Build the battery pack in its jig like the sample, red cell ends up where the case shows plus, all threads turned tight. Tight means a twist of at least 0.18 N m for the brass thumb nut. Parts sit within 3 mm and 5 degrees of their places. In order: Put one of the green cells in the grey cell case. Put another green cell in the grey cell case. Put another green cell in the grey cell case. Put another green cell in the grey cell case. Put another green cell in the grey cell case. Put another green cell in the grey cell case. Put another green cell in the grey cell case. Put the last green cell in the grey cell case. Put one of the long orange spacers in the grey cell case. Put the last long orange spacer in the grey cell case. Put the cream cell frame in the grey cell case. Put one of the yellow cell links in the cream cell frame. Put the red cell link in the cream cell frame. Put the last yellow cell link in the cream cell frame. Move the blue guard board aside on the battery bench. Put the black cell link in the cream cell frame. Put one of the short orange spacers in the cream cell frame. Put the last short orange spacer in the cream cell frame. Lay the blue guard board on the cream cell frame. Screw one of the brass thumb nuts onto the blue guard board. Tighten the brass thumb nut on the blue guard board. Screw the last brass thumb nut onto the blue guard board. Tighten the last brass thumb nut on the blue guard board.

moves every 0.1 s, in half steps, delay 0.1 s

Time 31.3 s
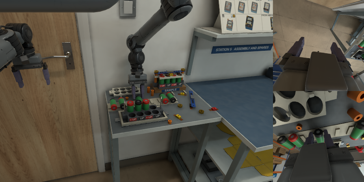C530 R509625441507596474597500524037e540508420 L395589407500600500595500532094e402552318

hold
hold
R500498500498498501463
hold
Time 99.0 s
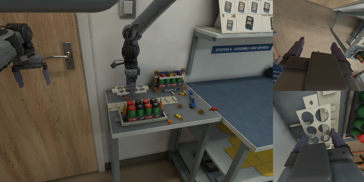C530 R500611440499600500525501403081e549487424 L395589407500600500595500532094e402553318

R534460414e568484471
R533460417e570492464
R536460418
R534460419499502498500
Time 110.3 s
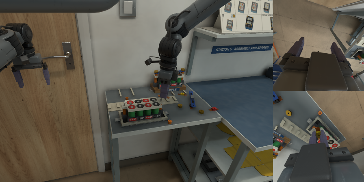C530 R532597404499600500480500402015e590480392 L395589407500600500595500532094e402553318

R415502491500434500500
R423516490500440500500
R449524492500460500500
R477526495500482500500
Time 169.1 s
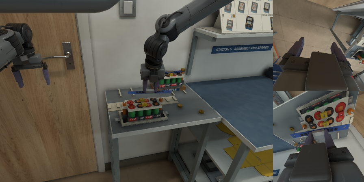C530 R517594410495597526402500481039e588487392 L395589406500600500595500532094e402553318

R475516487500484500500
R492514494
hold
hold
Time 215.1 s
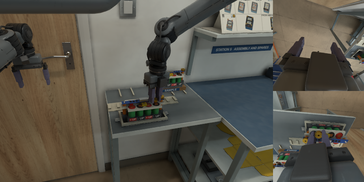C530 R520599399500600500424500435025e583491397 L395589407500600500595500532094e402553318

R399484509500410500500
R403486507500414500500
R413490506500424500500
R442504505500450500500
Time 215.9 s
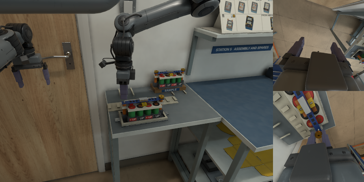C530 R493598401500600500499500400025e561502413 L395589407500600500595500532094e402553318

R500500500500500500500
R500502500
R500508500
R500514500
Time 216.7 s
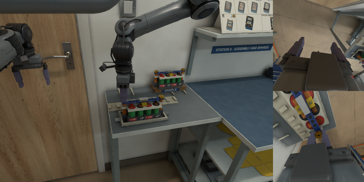C530 R493602401500600500499500400025e560505412 L395589407500600500595500532094e402553318

R500510500
hold
hold
R500504500500516500500e497496503
R500504500500536500500
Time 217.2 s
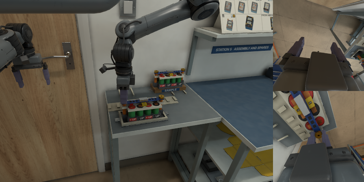C530 R493603401500600500498500400025e560504412 L395589407500600500595500532094e402553318

R500504500500564500500
R501504502500590500500
R501504502500604500500
R501504502500610500500
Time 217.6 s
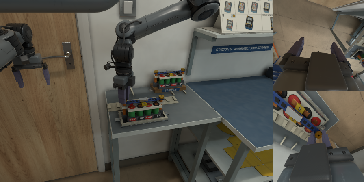C530 R493603401500600500446500416025e561506410 L395589407500600500595500532094e402553318

R501504502500612500500
R503504501500612500500
R503504501500612500500
R503504501500612500500
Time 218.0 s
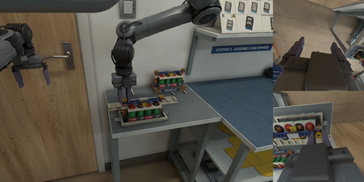C530 R493603401500600500401500484025e563509407 L395589407500600500595500532094e402553318

R503504501500612500500e502508493
R503504501500612500500
R502504499500612500500
R502504499500612500500
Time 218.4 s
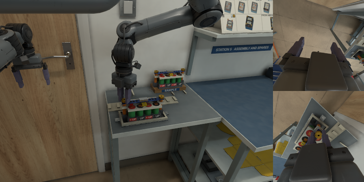C530 R493603401500600500423500564025e563511405 L395589407500600500595500532094e402553318

R502504499500612500500
R502504499500612500500
R502504499500612500500
R502504499500612500500
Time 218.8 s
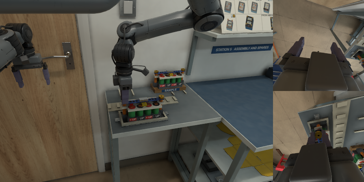C530 R493603401500600500497500600025e564514402 L395589407500600500595500532094e402553318

R502504499500610500500e500504494
R502504499500610500500e497494505
R502504499500608500500
R502504499500600500500
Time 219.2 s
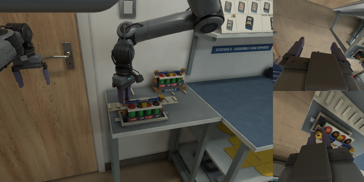C530 R493603401500600500572500569025e564515402 L395589407500600500595500532094e402553318

R502504499500576500500
R502504499500548500500e499500498
R502504499500524500500
hold
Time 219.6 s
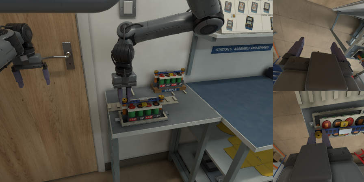C530 R493603401500600500596500527025e564515401 L395589407500600500595500532094e402552318

hold
hold
R502504499500502500510
R502504499500502500508
R502504499500500500500
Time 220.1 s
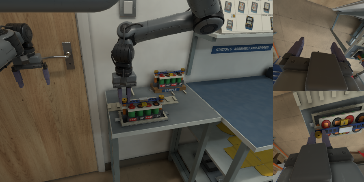C530 R493603401500600500597500525025e564515401 L395589407500600500595500532094e402553318

hold
hold
hold
R501500502500492500500
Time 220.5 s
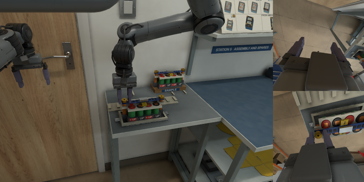C530 R493604401500600500597500525033e564515401 L395589407500600500595500532094e402553318

R500500500500476500500
R498500501500450500500
R499498503500420500500
R501498502500398500500
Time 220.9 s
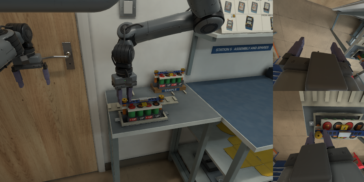C530 R493604401500600500580500559033e564514402 L395589407500600500595500532094e402553318

R500500500500390500500
R500500500500388500500
R500500500500386500500e497486516
R500500500500386500500
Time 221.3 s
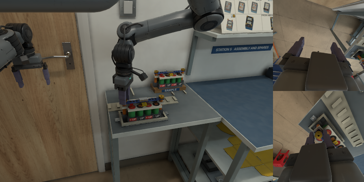C530 R493604401500600500507500600033e564512405 L395589407500600500595500532094e402553318

R500500500500386500500
R499500498500384500500
R500500500500384500500
R500500500500386500500e494484515
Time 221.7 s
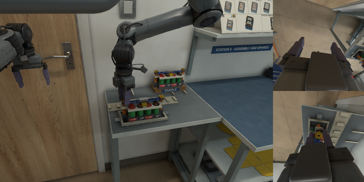C530 R493604401500600500427500569033e563510407 L395589407500600500595500532094e402553318

R500500500500386500500
R500500500500386500500
R500500500500386500500
R500500500500386500500
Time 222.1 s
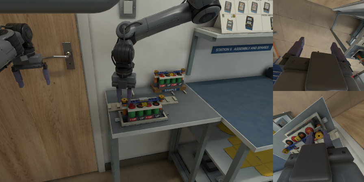C530 R493604401500600500401500488033e562507410 L395589407500600500595500532094e402553318

R500500500500386500500
R500500500500386500500e492484513
R500500500500386500500
R498500501500386500500
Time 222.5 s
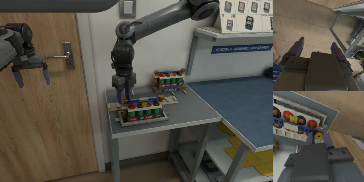C530 R493604401500600500446500416033e560504412 L395589407500600500595500532094e402552318

R500500500500386500500
R500500500500386500500
R500500500500386500500
R500500500500388500500e491482516
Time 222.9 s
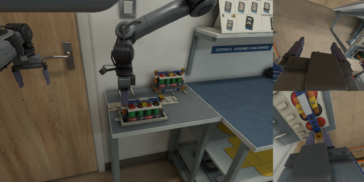C530 R493604401500600501530501405033e559501414 L395589407500600500595500532094e402553318

R502500499499392498500
R501500502500410500500
R500500500498438501500
R500500500500464500467
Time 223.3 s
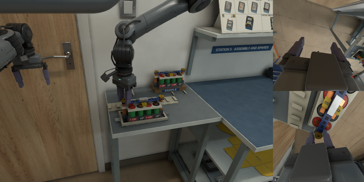C530 R493604401500600500583500444033e557498417 L395589407500600500595500532094e402553318

R498500501500486500500
hold
hold
hold
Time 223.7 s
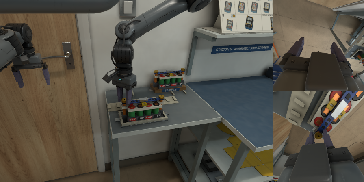C530 R493604401500600500586500449025e557498417 L395589407500600500595500532094e402553318

hold
R500500500500508500500
R500500500500524500500
R500500500500550500500
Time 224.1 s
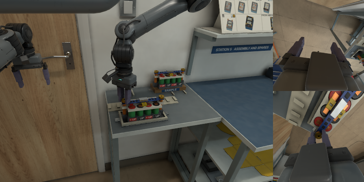C530 R493604401500600500582500442025e557499417 L395589407500600500595500532094e402553318

R500500500500580500500
R500500500500602500500
R500500500500610500500
R500500500500614500500
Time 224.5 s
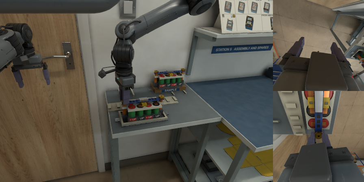C530 R493604401500600500523500403025e559502414 L395589407500600500595500532094e402553318

R500500500500614500500e506508492
R500500500500614500500
R500500500500614500500
R500500500500614500500
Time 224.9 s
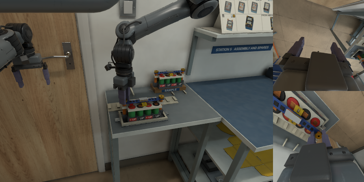C530 R493604401500600500440500420025e560504412 L395589407500600500595500532094e402553318

R501500502500614500500
R501500502500614500500
R501500502500616500500
R501500502500616500500e504508492
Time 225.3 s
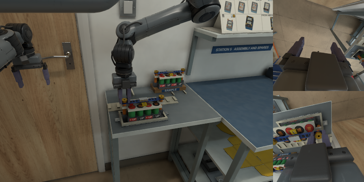C530 R493604401500600500400500496025e562508409 L395589406500600500595500532094e402553318

R501500502500614500500
R501500502500614500500
R503500501500614500500
R503500501500614500500
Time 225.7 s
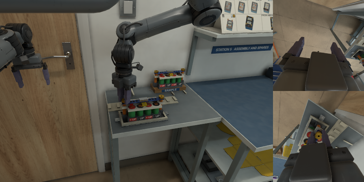C530 R493604401500600500433500574025e563510407 L395589406500600500595500532094e402553318

R503500501500614500500
R503500501500614500500e502506493
R503500501500614500500
R503500501500616500500
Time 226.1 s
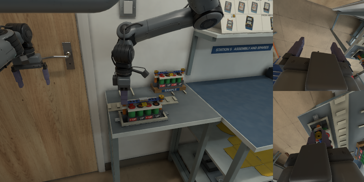C530 R493604401500600500514500599025e564512404 L395589407500600500595500532094e402553318

R502500499500614500500
R502500499500612500500
R502500499500608500500
R502500499500590500500
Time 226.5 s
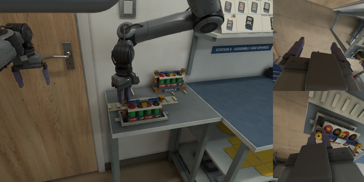C530 R493604401500600500584500554025e564515401 L395589407500600500595500532094e402553318

R502500499500562500500
R502500499500536500500
hold
hold
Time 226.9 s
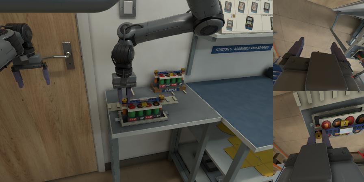C530 R493604401500600500597500525025e564516400 L395589407500600500595500532094e402553318

hold
R502500499500500500510
R502500499500500500508
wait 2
R497500499500490500500
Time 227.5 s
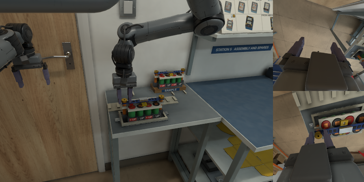C530 R493604401500600500597500525033e564516400 L395589407500600500595500532094e402553318

R498500501500474500500e497492510
R500500500500450500500
R501498502500420500500
R500498500500400500500
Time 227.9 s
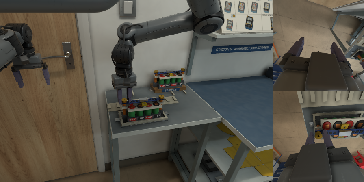C530 R493604401500600500586500552033e564515402 L395589407500600500595500532094e402553318

R500500500500390500500
R500500500500386500500
R500500500500386500500
R500500500500386500500e494486515
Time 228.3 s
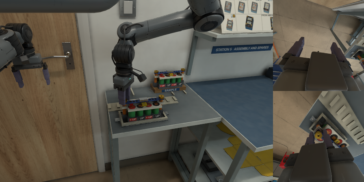C530 R493604401500600500518500598033e564512404 L395589407500600500595500532094e402553318

R500500500500386500500
R500498500500386500500
R500500500500386500500
R499500498500386500500
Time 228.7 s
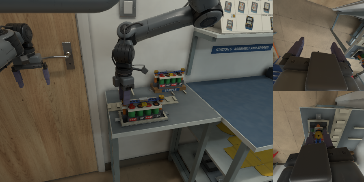C530 R493604401500600500436500577033e563510407 L395589407500600500595500532094e402553318

R500500500500386500500e492486515
R500500500500386500500
R500500500500386500500
R500500500500386500500
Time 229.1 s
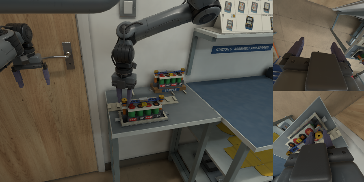C530 R493604401500600500400500500033e562507410 L395589407500600500595500532094e402553318

R500500500500386500500
R500498500500384500500e492484513
R500500500500384500500
R500500500500386500500
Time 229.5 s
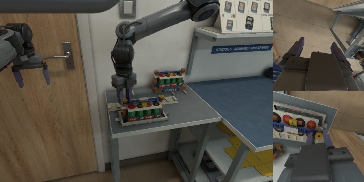C530 R493604401500600500437500422033e560504412 L395589407500600500595500532094e402552318

R500500500500386500500
R500500500500386500500
R500500500500386500500e492482515
R500500500498388501500
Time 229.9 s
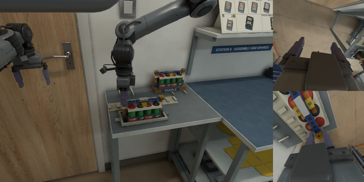C530 R493604401500600500519500402033e558501415 L395589407500600500595500532094e402553318

R500500500500392500500
R500500500500410500500
R500500500500438500500
R501500502500464500467
